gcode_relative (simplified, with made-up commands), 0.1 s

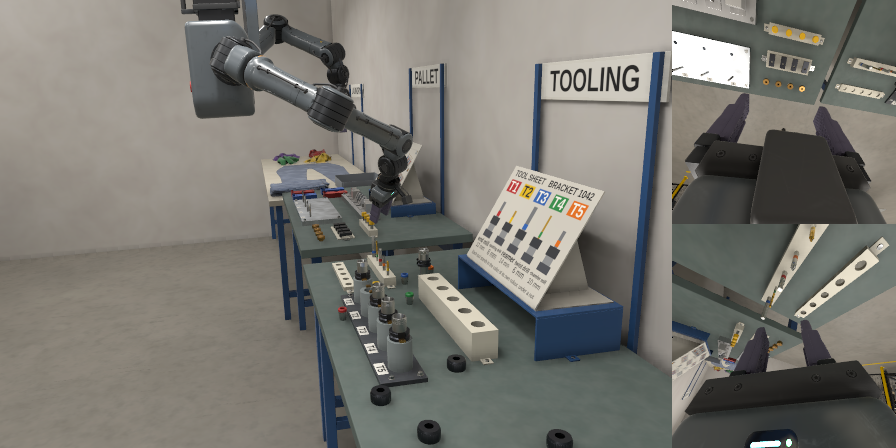R 454 -153 1041, -10 52 -85, -76 -59 -27, 46. L 428 345 1285, 0 0 -100, 0 -100 0, 94. Base. Camera 59 -1796 1446, 15 96 -25, 98 -16 -5

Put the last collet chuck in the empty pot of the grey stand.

T1 G91 G1 X5.6 Y0.4 Z1.1 A-2.0 B-1.5 C4.5 S46.3
